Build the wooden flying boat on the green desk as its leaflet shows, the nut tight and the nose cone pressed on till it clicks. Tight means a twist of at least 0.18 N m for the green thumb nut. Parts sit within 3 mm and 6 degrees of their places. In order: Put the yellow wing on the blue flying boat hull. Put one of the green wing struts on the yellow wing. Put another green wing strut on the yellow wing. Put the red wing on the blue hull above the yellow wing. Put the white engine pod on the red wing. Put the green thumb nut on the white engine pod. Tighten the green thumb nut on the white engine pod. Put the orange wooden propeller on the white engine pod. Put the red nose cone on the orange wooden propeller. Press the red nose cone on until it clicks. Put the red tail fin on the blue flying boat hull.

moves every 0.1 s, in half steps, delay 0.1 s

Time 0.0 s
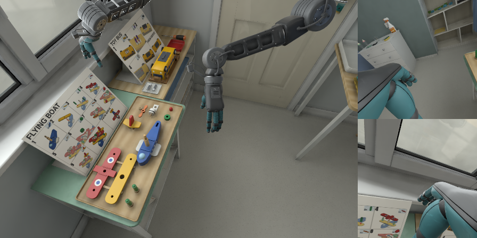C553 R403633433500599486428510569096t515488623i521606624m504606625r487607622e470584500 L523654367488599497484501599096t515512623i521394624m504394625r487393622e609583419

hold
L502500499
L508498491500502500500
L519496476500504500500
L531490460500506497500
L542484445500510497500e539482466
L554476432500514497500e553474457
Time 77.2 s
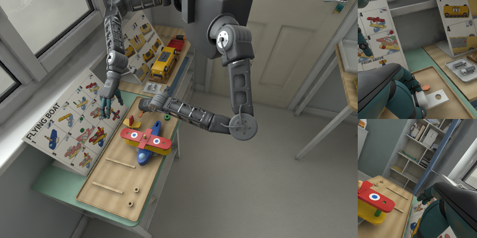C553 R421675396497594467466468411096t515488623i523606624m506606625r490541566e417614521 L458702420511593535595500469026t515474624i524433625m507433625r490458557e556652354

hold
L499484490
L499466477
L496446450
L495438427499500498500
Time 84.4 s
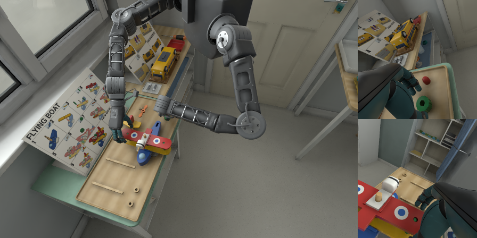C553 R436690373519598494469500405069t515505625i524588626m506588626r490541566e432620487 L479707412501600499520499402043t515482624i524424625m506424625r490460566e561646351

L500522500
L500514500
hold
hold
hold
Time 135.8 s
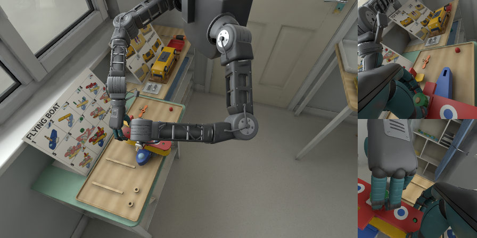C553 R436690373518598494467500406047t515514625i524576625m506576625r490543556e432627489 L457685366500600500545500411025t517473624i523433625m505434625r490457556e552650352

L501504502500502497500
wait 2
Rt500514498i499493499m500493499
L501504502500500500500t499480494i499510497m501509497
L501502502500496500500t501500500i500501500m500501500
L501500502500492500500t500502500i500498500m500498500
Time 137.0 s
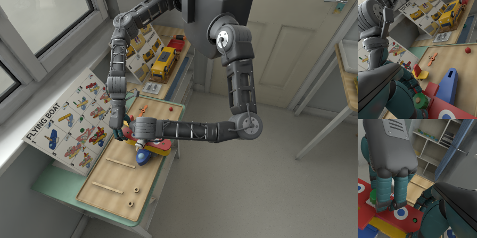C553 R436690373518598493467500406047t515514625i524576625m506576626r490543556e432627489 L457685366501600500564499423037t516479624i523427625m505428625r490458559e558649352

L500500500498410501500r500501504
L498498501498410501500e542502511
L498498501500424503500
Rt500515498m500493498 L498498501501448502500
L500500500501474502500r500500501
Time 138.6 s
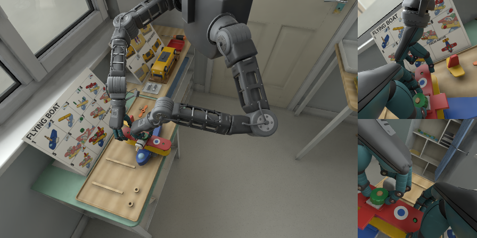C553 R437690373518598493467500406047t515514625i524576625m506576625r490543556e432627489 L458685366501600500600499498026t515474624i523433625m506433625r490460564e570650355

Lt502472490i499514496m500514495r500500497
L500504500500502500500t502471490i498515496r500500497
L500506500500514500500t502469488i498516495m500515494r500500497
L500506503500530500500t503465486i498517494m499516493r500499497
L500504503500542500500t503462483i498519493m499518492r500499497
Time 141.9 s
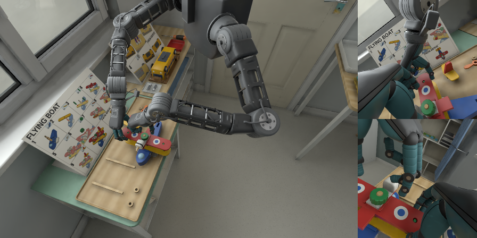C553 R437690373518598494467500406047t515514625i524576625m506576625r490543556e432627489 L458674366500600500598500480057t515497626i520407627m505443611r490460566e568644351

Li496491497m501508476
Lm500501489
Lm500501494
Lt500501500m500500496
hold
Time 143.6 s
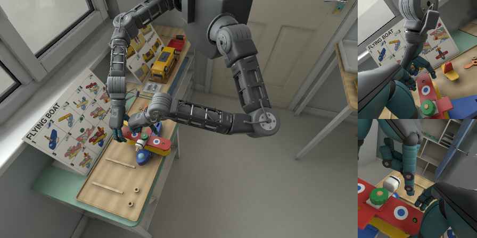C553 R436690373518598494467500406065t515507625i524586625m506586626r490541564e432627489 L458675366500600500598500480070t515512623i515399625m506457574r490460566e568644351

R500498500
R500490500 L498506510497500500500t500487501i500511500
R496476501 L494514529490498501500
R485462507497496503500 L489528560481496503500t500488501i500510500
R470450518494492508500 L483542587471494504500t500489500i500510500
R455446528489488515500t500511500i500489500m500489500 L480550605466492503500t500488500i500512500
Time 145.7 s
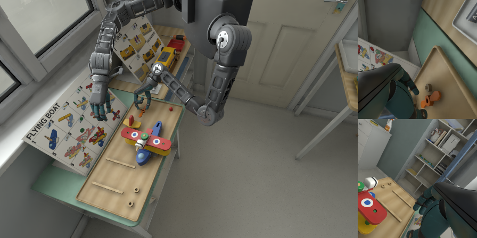C553 R416668384497597476489476403042t515518625i524575625m506575625r490540566e421620509 L445707426498574433600499496020t515478624i515429625m506457575r490460567e533680392

hold
L499500498
R499500498
hold
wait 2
L499510498
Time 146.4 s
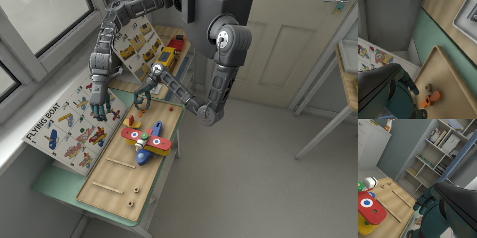C553 R416668384497597476489476403042t515518625i524575625m506575625r490540566e421620509 L445707425498574433600499496020t515478624i515429625m506457575r490460567e533680391

L499522498
L500528497
L502526499
L500516500
hold
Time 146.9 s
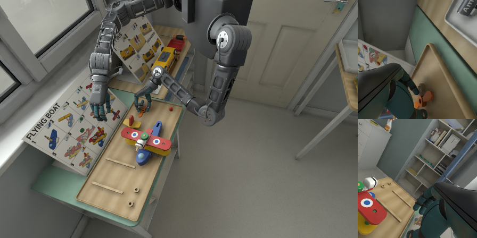C553 R416668384497597476489476403042t515518625i524575625m506575625r490540566e421620509 L445712425498574433600499496020t515478624i515429625m506457575r490460567e534680392

Lt500499500
Lt501494500i501504500m500500498r500500498
Lt501490499i501507499m500500497r500500497
L500502500498498501500i501508499m500500497r500500497
Lt500498499i500504499m500500497r500500497
L501504502t501495499i501505499m500500497r500500497
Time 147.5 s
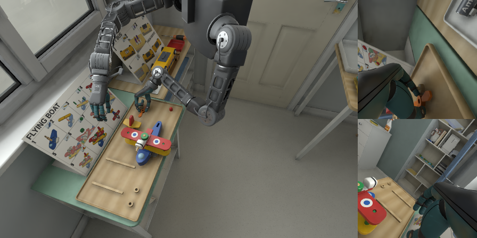C553 R416668384497597476489476403042t515518625i524575625m506575625r490540566e421620509 L445712425498574432600499496010t515470623i516434624m506457572r490460564e534680392

Lt501494499i501506499m500500497r500500497
L503498500t501495499i501505499m500500497r500500497
L503490500i501505499m500500497r500499497
L502480499t500497499i500504499m500500497r500499497
L499470498t500499500i500502500
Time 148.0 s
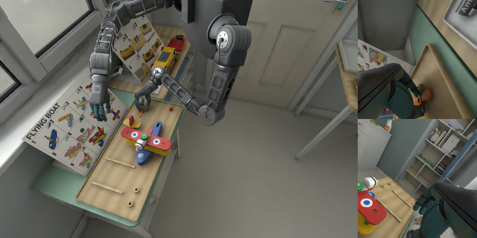C553 R416669384497597476489476403042t515518625i524575625m506575625r490540566e421620509 L445712425498573432600499497007t515469623i516436624m506457567r490459559e534681392

L497468500t500500501i500501500m500499499r500499500
L498474501t500499500m500499501r500499501
L501484502i500502500r500500502
L500492500m500500502
Lt500498500
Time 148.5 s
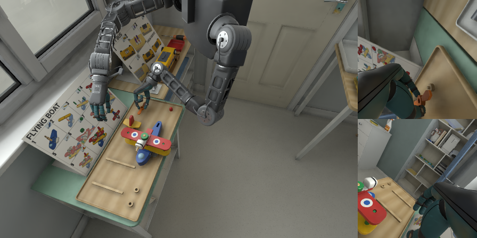C553 R416668384497597476489476403042t515518625i524575625m506575625r490540566e421620509 L445705425498573432600500497009t515470624i516435625m506456566r490458558e533680392

Lr500500501
Lm500500501
Lt500497499i500503499
hold
L501500502
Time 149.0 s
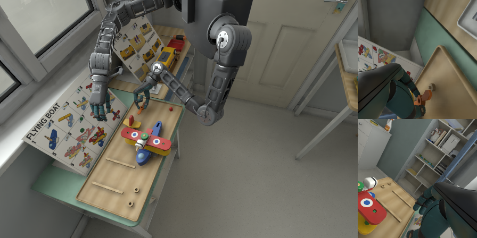C553 R416668384497597476489476403042t515518625i524575625m506575625r490540566e421620509 L445705425498573432600499497008t515469624i516436625m507456567r490458560e532680392

hold
hold
hold
L501480492507502499500e500494484
L501456483514504498500e503490473
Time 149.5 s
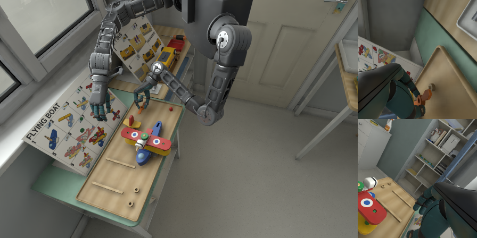C553 R416668384497597476489476403042t515518625i524575625m506575625r490540566e421620509 L445705425498573432600499497008t515469624i516436625m507456567r490458560e532680392

L501430465524506497500i500504500e510484460
L502418453533508498500
L504410446537510497500t500496499i500505499
L504410446539512496500t500495499i501506498m500500499r500500499
L502414445539510496500t500494499i501507498m500499498r500499498
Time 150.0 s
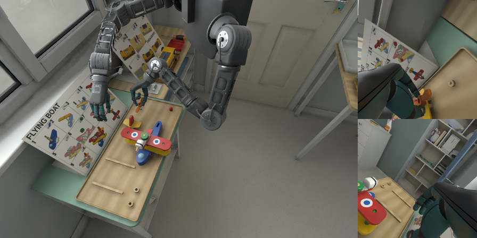C553 R416668384497597476489476404042t515518625i524575625m506575625r490540566e421620509 L445689417496587450600499491008t515469624i515436625m507456567r490458560e535676383

L500420442540510497500t500493498m500500497r500499497
L502430438539510496500t501491498i501507498m500500497
L503440431539510496500m500500498r500499498
L503452424539510496500i501508498
L503464418541510496500m500499499
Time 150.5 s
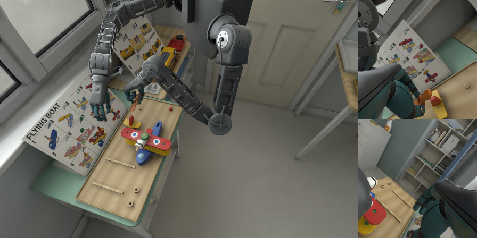C553 R416668384497597476489476404042t515518625i524575625m506575625r490540566e421620509 L446671404496598482598500482007t515468624i515437625m507456564r490457557e539672374

L504474410540510494500
L502484405539510496500
L503492400540510497500
L504500398540510497500
L503508400540510497500
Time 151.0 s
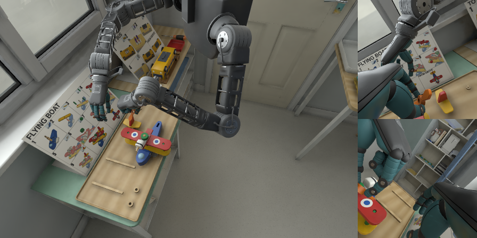C553 R416668384497597476489476404042t515518625i524575625m506575625r490540566e421620509 L447665382500599516596505474008t515468624i515436625m507455563r490457556e544668368

L501516401537512497500
L500526405539510496500
L501536409539510496500
L502550416539510496500
L503560421537510497500
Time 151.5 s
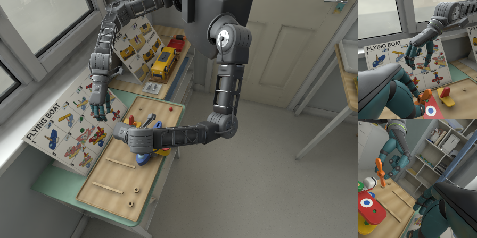C553 R416668384497597476489476404042t515518625i524575625m506575625r490540566e421620509 L447669359505587549594512468008t515468624i515436625m507455563r490457556e539664365

L501562431534510497500
L499558438530508495500
L501552452526506496500
L507540475519504497500
L511528498511504498500
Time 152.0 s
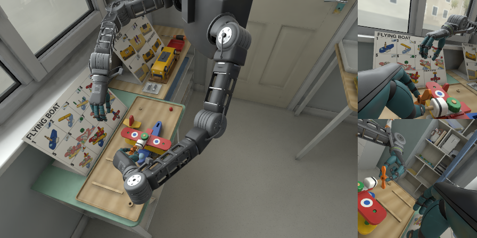C553 R416668384497597476489476404042t515518625i524575625m506575625r490540566e421620509 L448682343512569571592520466008t515468624i515436625m507455563r490457556e526656361

Lt500494499i501508498
L503506503502500499500t500497499i501505499
Lt500498499i501503499m500501502r500501502
L499500498500500500500t500497499m500501503
L500500500m500501503r500501503
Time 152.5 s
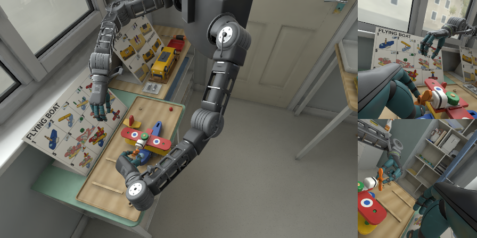C553 R416668384497597476489476403042t515518625i524575625m506575625r490540566e421620509 L449686343513565575592521465009t514469624i516437625m507455563r490457556e524655361

Lm500500503r500501502
L501502504502498499500
L502502509506496498500
L503502513
L503502513
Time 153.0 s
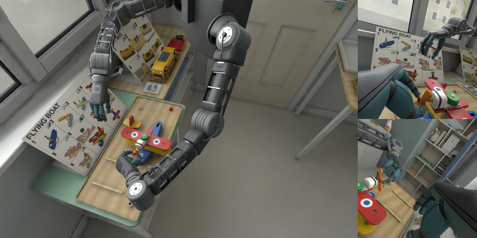C553 R416668384497597476489476403042t515518625i524575625m506575625r490540566e421620509 L450686344513564576592521467008t514469624i516436625m507456567r490458559e525656362

L505500512
L505500512
L506500513
L505500512
L505500512
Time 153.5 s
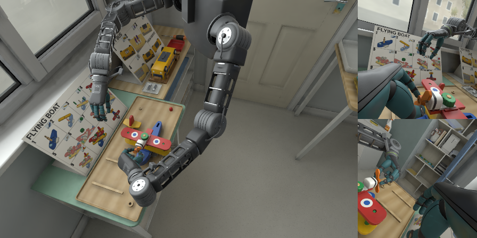C553 R416668384497597476489476403042t515518625i524575625m506575625r490540566e421620509 L451686347513563576592521467008t514469624i516436625m507456567r490458559e527659363

L504500510
hold
hold
L500500500
hold
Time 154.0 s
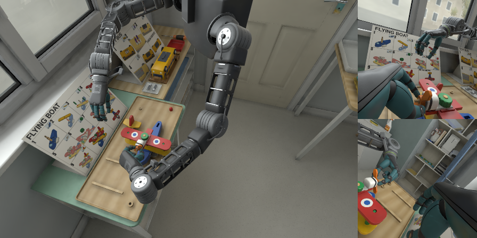C553 R416668384497597476489476403042t515518625i524575625m506575625r490540566e421620509 L451686349513563576592521467008t514469624i516436625m507456567r490458559e529661364

hold
Lt500498500i500502500
Lt500499500i500501500
Lt500502500i500498500
Lt500504500i500496500
Lt500507500i500494500m500500501r500500501
Lm500501503r500501504
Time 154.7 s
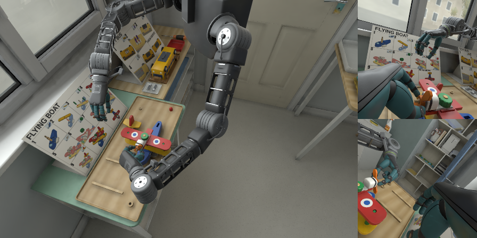C553 R416668384497597476489476403042t515518625i524575625m506575625r490540566e421620509 L451686349513563577592521467011t514471624i516434625m507456567r490458559e529661364

Lt501504500m500501505r500501505
Lm500500505r500501504
Li499499500r500500503
hold
Lr500500501
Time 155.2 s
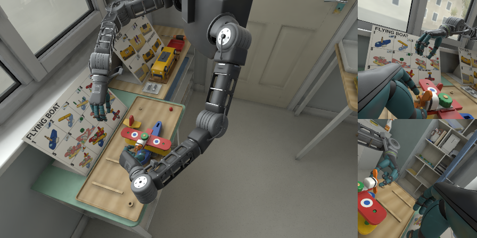C553 R416668384497597476489476403042t515518625i524575625m506575625r490540566e421620509 L451686349513563577592521467020t515477624i515429625m507456573r490460565e529661364

Lm499500501
L500498494
L496492480
L504478478497502500500
L530452504494504500500e550496481
L558434540492506497500t500499500i500502500e601508482
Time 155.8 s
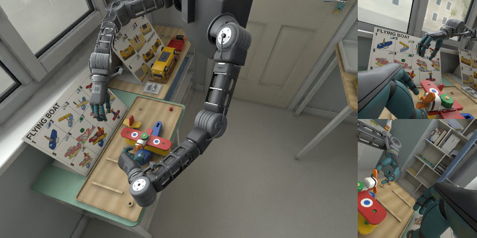C553 R416668384497597476489476404042t515518625i524575625m506575625r490540566e421620509 L452683346513564576592520466020t515477624i515428625m506456574r490460566e528659363

L575428562493506495500t501494499i501506499m500500498r500500498e617506483
L574432573493506495500t500499500i500501500m501500500r500501500e611496488
L566442583493506498500t500495499i500504499m500500499r500500499e601496497
L561456595493508498500t499502501i499498501m500500501r500500501
L556476605495508497500
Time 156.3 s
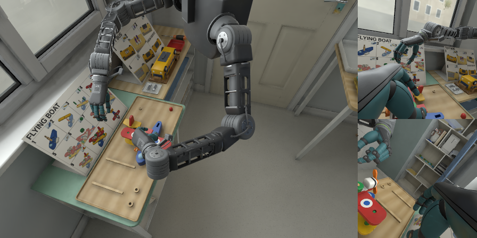C553 R416668384497597476489476404042t515518625i524575625m506575625r490540566e421620509 L469667362519569569591515460014t515473624i515432625m506456573r490460565e553659359

L552490611493508495500t500503501
L543504614493506495500
L537518613492506497500
L529538610492508497500
L521554604493508498500
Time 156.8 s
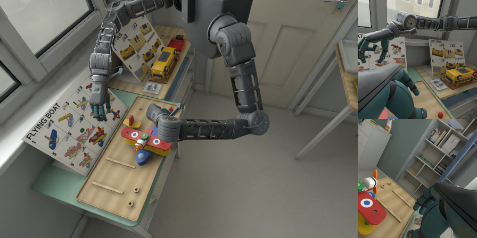C553 R416668384497597476489476403042t515518625i524575625m506575625r490540566e421620509 L480667390525573563588509454018t515476625i515429626m506457574r490460566e570662366

L511572591495508497500
L501586581492506497500
L493596572492506497500
L488600566492506497500
L487600561493506498500
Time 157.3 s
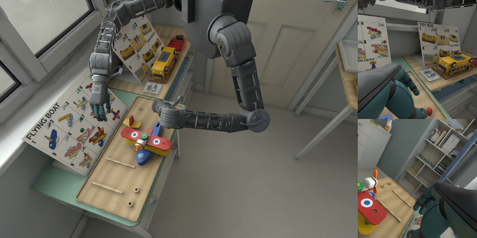C553 R416668384497597476489476403042t515518625i524575625m506575625r490540566e421620509 L482688411532576556585503448018t515476625i515429626m506457574r490460566e574667373

L492590555492506499500
L498570544
L504546529
L505522512
L503506503
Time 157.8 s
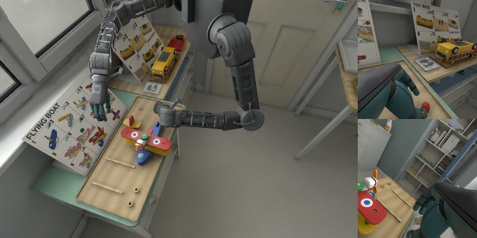C553 R416668384497597476489476403042t515518625i524575625m506575625r490540566e421620509 L481705422534578552584500445018t515476625i515429626m506457574r490460566e572672379

hold
hold
L503508503499500498500
L505516509
L509522513
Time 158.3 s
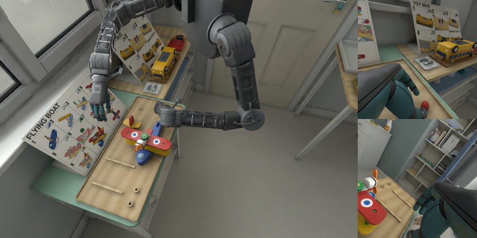C553 R416668384497597476489476403042t515518625i524575625m506575625r490540566e421620509 L482707422534579551584499445018t515476625i515429626m506457574r490460566e573672380

L509522513
L508520512
L506516510
L504510507
hold
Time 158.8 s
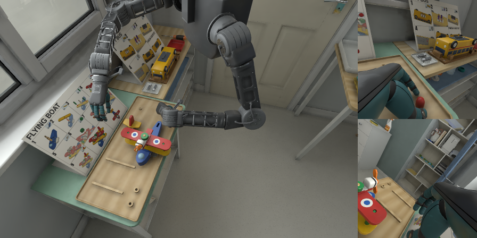C553 R416668384497597476489476403042t515518625i524575625m506575625r490540566e421620509 L483711425535579551584499445018t515476625i515429626m506457574r490460566e575672382

hold
Lt500494500i500506500
hold
Lt500494500i500507500
Lt500499499i500503499
Lt500495498i501507498m500500499r500500499
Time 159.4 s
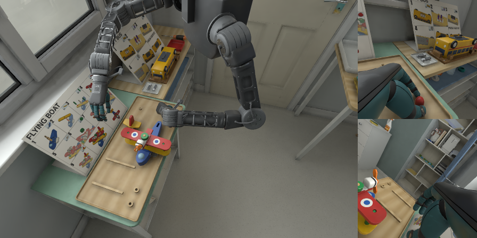C553 R416668384497597476489476403042t515518625i524575625m506575625r490540566e421620509 L483712425534579551584499445009t515470625i515435626m506457574r490460566e575673382

Lt501490498i502511497m500500497r500500497
L500498500t500492498i501509498
L500490500t500494499i500506499m500500497r500500497
L500482500m500500497r500500497e501502502
L500474500i501506498m500500497
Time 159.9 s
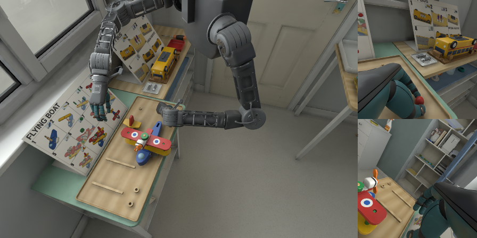C553 R416668384497597476489476403042t515518625i524575625m506575625r490540566e421620509 L484711425535579551584499445006t515469624i515438625m506456570r490460562e575672382

L500470500m500500497r500500497
L500472500t501493498m500500497r500499498
L500478500m500500497r500499498
L500488500i501506498r500499498
Li501507498m500499498r500499498
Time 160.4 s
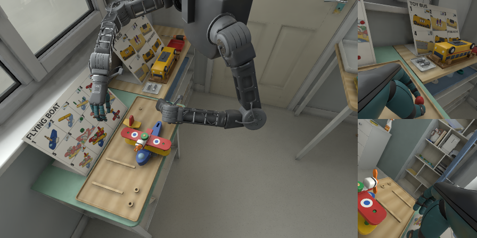C553 R416668384497597476489476404042t515518625i524575625m506575625r490540566e421620509 L484704425534579551584499445006t515468624i515438625m507456565r490459558e575672381

Lt501493498
Li501508498r500499499
Lt501492498m500500499
L499490496502498499500
L495472488503496495500
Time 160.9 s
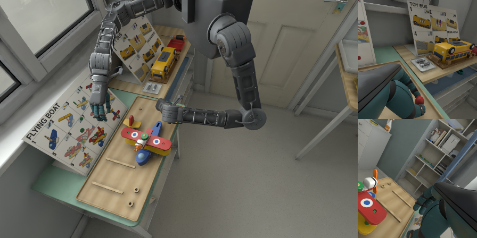C553 R416668384497597476489476403042t515518625i524575625m506575625r490540566e421620509 L484704425535578551584499445006t515468624i515438625m507455564r490457556e575672381

Rt500506500i500495500m500495500 L488450474507490486500i501509498r500499499
L480432456510484478500t501491498
Rt500506500i500495500m500495500 L477420446513480473500
Rt500505500i500495500m500495500 L476416442515478471500i501509497
Rt500505500i500495500m500495500 L477418440516478470500
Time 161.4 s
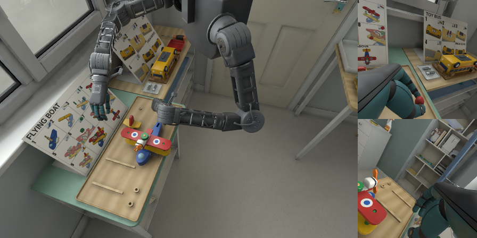C553 R416668384497597476489476404030t515525625i524570625m506570625r490540566e421620509 L480689417539568562589489455006t515468624i515438626m507455563r490456556e571670376

Rt500504500i500495500m500495500 L477418440516478470500
Rt500505500i500494500m500495500 L476418442516478470500
Rt500505500i500494500m500495500 L476418442515478471500e464484471
R508502491497500500500t500505500i500494500m500495500 L477422440513478470500
R520506474493504501500t500505500i500494500m500495500 L476428439516478470500t501490497
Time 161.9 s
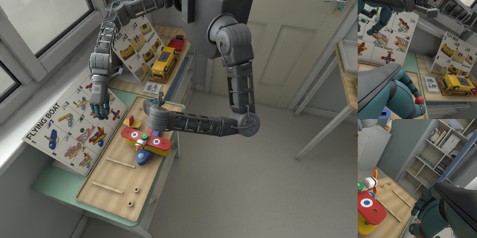C553 R416668384497597476489476404014t515532625i524561626m506562625r490540566e421620509 L474668402541549577591471470006t515468624i515439625m507455563r490456556e562666368

R541516456489508502500t500505500i500494500m500495500 L475438434516478470500
R564526439484512503500t500505500i500494500m500495500 L472446429515478471500
R588534437481514506500t500505500i499494500m500495500 L471456424513478470500i501510497
R604536449478516506500t500505500m500495500 L470466420516478470500
R613536471477516507500t500505499i499496499m500498499e549598484 L469478416516478470500e474464470
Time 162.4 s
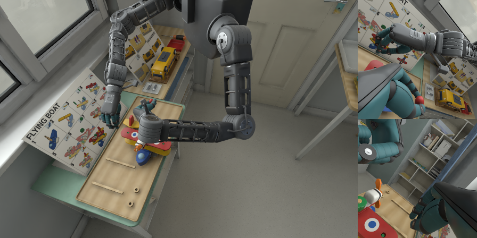C553 R430674371492593465482465408000t516539625i524552626m506554626r490540566e426628501 L467653385535528590585451482006t515468624i515438625m507455563r490456556e554660360

R615538495477516507500t501517493i498491496m499492496r500500498e554604498 L466490413515478471500e475456466
R612536519477516507500t503529486i496485493m499487493r500500497e556604515 L464496407513478470500e468458469
R603534543478516506500t503521490i497489495m499490495r500500497e556602534 L464502404515478471500
R581528544481514506500t501511496i498494497m500496498r500500497e549582535 L463506408515478471500
R548528525487510503500t500501499i500499499m499500500r500500497e538554520 L465514417515478471500e459466483
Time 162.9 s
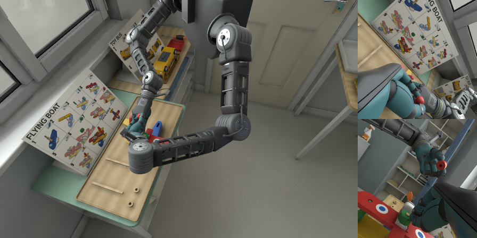C553 R457682373482585450472447420000t515545623i524550625m506550624r490540563e439653502 L458650362521507597573432489006t515468624i515438625m507455563r490456556e546651353

R518522503t500500499i500499500m500501501r500500497 L470522423515478471500e464466483
Rr500500497 L474534427512478471500
R500502497498500501500t500501499r500501499 L479550442512478471500
L483566459515478471500
R500502503t500502500 L489580469515478471500
